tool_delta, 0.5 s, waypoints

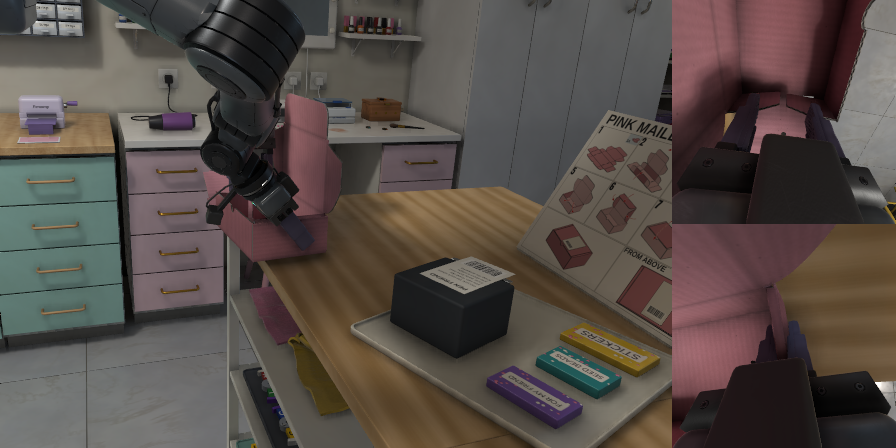R -36 378 990, 56 79 26, 43 -1 -90, 13. L -147 341 1161, 7 99 -13, -93 2 -35, 57. Base. Camera 1276, 2 33 94, 100 -6 0

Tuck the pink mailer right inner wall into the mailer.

R487502517500499503498 L500504508499500500501 B500499500
